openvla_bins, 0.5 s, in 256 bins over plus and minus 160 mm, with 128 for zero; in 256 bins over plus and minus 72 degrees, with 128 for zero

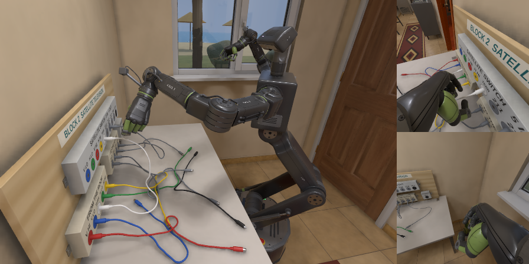R 178 -442 1257, -25 96 -10, -91 -20 36, 10, tips 17 29 106, 17 64 108, 6 43 74, -10 40 66, -22 39 60. L -273 -7 731, -57 69 45, -12 -61 78, 12, tips 18 -28 107, 17 -66 108, 6 -44 73, -10 -40 66, -21 -39 59. Base. Camera 574, 3 -89 -45

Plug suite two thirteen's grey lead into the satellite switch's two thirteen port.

129 128 127 129 128 128 27 128 128 128 128 128 128 128 128 128 128 128 128 128 128 128 190 123 143 124 173 152 26 128 127 128 128 128 128 128 129 129 128 128 128 128 128 128 128 128 128
